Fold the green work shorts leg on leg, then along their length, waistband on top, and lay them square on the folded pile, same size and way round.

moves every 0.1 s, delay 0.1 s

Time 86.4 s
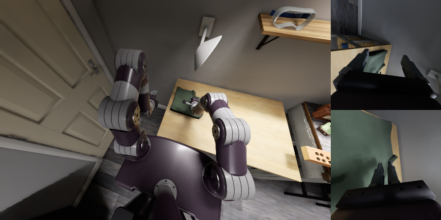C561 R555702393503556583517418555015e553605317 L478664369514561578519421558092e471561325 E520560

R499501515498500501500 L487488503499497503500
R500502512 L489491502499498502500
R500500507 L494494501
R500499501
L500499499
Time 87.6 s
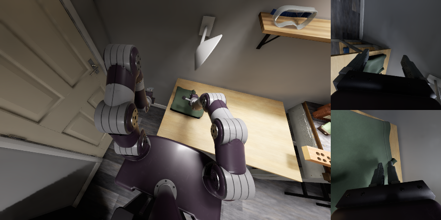C561 R555702400502558581518420557015e553607318 L472660370509562578519422560092e467555320 E520560

R500498499e500501498 L501511499e501513501
Re500501499 L500513498e501514504
Re500501499 L500513498e501514505
Re500501499 L500510499e501512503
Re500501499 L500507499e501509501
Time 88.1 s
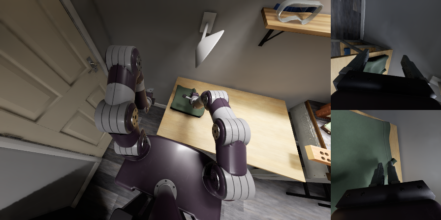C561 R555697400502558581518420557015e553602318 L472662370509562578519422560092e467556321 E520560

Re500501499 L500506499e501507500
Re500501499 L501506499e501508500
Re500501499 L501506499e501507500
Re500501499 L500505498e501507500
Re500501499 L500504498e500505500
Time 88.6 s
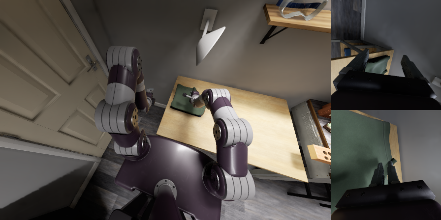C561 R555693400502558581518420557015e553599317 L472662370509562578519422560092e467557322 E520560

Re500501499 L500503499e500505500
Re500501499 L500503499e501505500
Re500501500 L500503499e501505500
Re500501500 L501503499e501505501
Re500501499 L501503499e501504501
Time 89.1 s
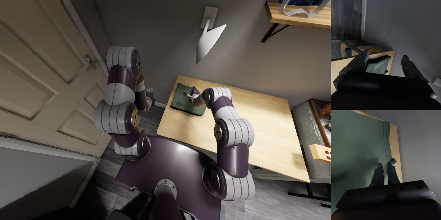C561 R555690400502558581518420557015e553597317 L472662370509562578519422560092e467557321 E520560

Re500501499 L500503498e501504500
Re500501499 L500503498e500504500
Re500501500 L500502499e500503500
Re500501500 L500501499e501503500
Re500501500 L500501499e501503500
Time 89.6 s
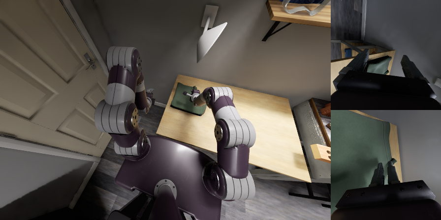C561 R555688400502558581518420557015e553595316 L472662370509562578519422560092e467557321 E520560

Re500501500 L501502499e501503500
Re500501499 L501502499e501504501
Re500501499 L500502498e501503501
Re500501500 L500502498e500503501
L500501499e501502495
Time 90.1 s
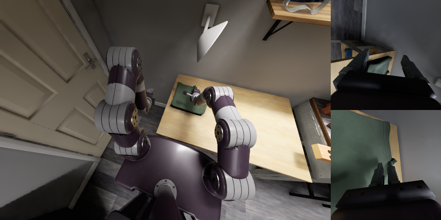C561 R555687400502558581518420557015e553594316 L472662370509562578519422560092e467557321 E520560

L500505499e501506495
L500508498e501509498
L500508499e501509500
L501507499e501508500
L501507499e501508500
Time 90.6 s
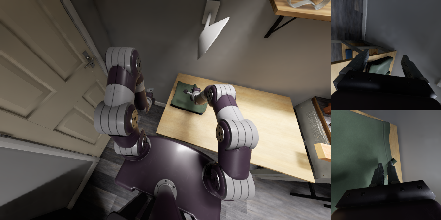C561 R555683400502558581518420557015e553590315 L472662370509562578519422560092e467557320 E520560

L500506499e501507500
L500506499e501507500
L500505499e501506500
L500504499e501505500
L500504499e501505500
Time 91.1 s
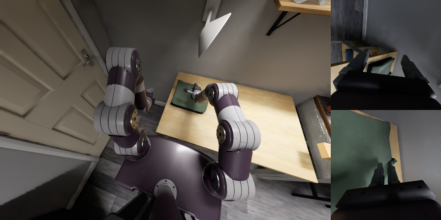C561 R555679400502558581518420557015e553587314 L472662370509562578519422560092e467557320 E520560

L500505499e501506501
L500504498e501505501
L500503498e501503500
L501503499e501503500
L501503499e501504500
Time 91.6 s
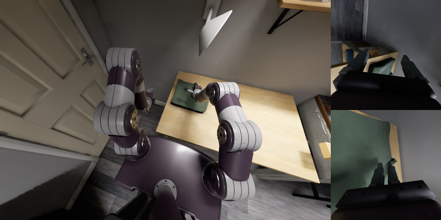C561 R555677400502558581518420557015e553585314 L472662370509562578519422560092e467557320 E520560

L500503498e501504500
L500502498
hold
hold
hold
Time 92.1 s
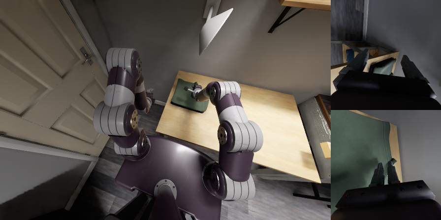C561 R555676400502558581518420557015e553584313 L472662370509562578519422560092e467557320 E520560

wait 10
R500499505
R500499512499500500500
R501500517
R501501519499500501500
R501500521499500501500
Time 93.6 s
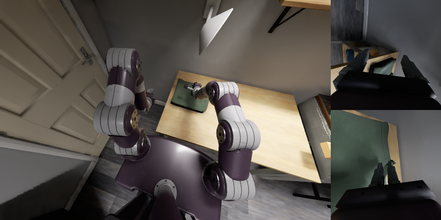C561 R555676405503559581518420558015e553587315 L472662370509562578519422560092e467557320 E520560

R501501522498501501500
R502502522
R502503523499500500500
R503504522498500500500
R503505521
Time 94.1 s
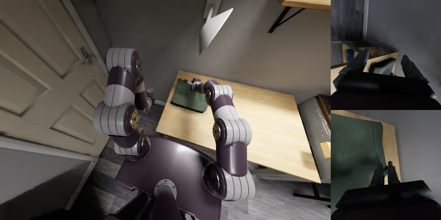C561 R556678417503562579519422560015e553596319 L472662370509562578519422560092e467557320 E520560

R503507519499500501500e502526509
R503509517498500501500e502526510
R503509514e501527506 Le500500502
R502508510499501500500e500528502 Le500500503
R502504505
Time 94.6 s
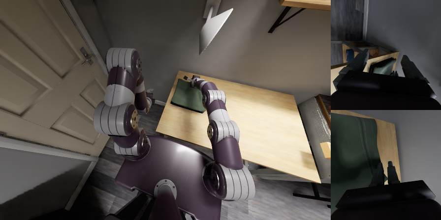C561 R558683428502565576520425563015e554610323 L472662370509562578519422560092e467557320 E520560

hold
hold
hold
R500499499
hold
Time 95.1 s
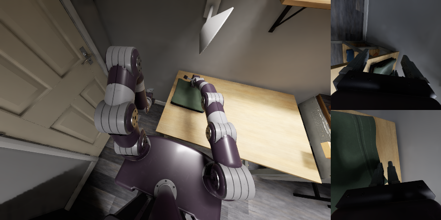C561 R558683429503565576521426564015e554613323 L472662370509562578519422560092e467556321 E520560

R500500498
R502502496
R503503495
R504503496
R505502496500501499500
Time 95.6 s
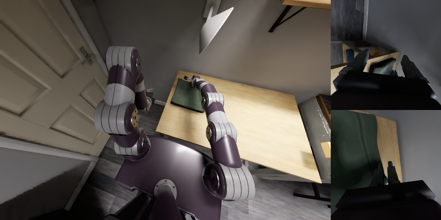C561 R558684428503565576521426563015e555613323 L472662370509562578519422560092e467556321 E520560

R506501496
R507499496
R509499496500501499500
R510499495
R510499495
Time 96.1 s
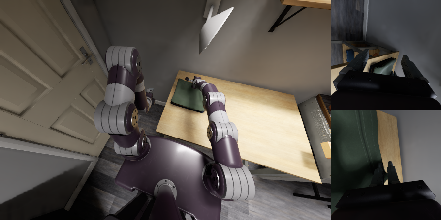C561 R562685427505565576520425563015e556612323 L472662370509562578519422560092e467556321 E520560

R511499495500501499500
R512499495
R512499495500501499500
R511499495
R510500495500501500500
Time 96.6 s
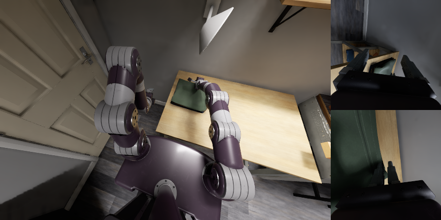C561 R568685425507565576520425563015e559609323 L472662370509562578519422560092e467556321 E520560

R511500496500501500500
R511500496500501499500
R511500495500501499500
R510500495
R510499496500501499500
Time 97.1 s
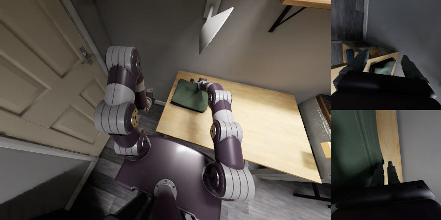C561 R573686423509565575521425563015e561608323 L472662370509562578519422560092e467556321 E520560

R509498496
R508497496500501499500
R508495496
R506493495500501499500
R504491495
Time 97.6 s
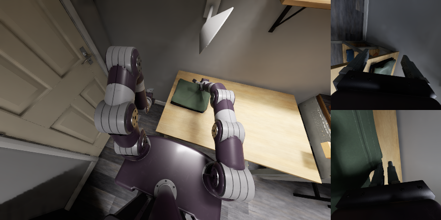C561 R578685422511565575520425562015e563606322 L472662370509562578519422560092e467556321 E520560

R503489494
R502487493
R501485492
R500483490
R498481489
